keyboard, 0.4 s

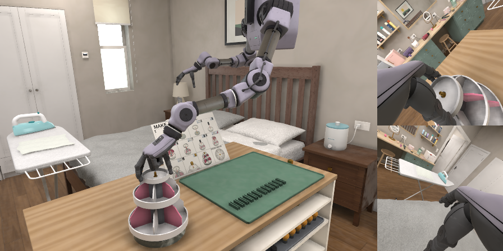R -26 199 1791, -19 98 -2, -98 -19 7, 96, tips 15 -12 123, 26 105 124, 5 106 125, -16 106 122, -40 102 103. L -123 383 798, 1 100 -4, 93 1 38, 91, tips 15 4 125, 26 -103 125, 5 -102 125, -12 -43 56, -28 -40 50. Base. Camera 603, -1 26 96, 100 4 0

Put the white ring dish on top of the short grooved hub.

L> z5 thumb 0 5 -1 index 0 0 1 middle 0 -1 0 ring 0 1 4 little 0 1 3
